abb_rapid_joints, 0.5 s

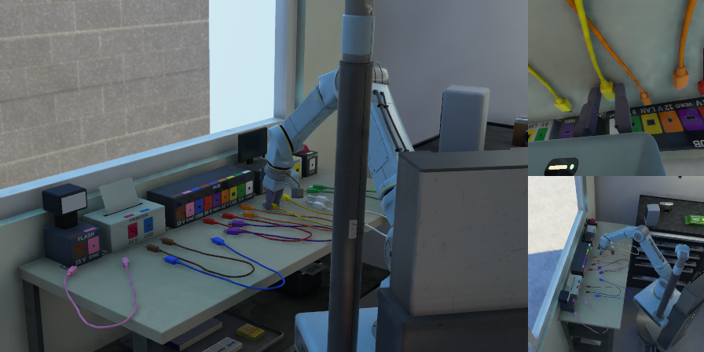R joints -5 43 16 90 -19 41 -27, 645 180 16, 19 16 -97, -63 78 0, 22. Torso joints 403. Base. Camera -1134 526 651, 94 -17 -29, -18 -98 1
MoveAbsJ [-5.2,43.2,15.9,89.8,-18.9,40.6,-27.4], vmax, fine, tool0;
g_MoveTo 22.2;
Set_torso [403.2];
Set_base [0.0,0.0,0.0];

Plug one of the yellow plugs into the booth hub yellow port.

MoveAbsJ [-5.0,43.3,15.9,89.6,-19.0,40.7,-27.6], vmax, fine, tool0;
g_MoveTo 0.0;
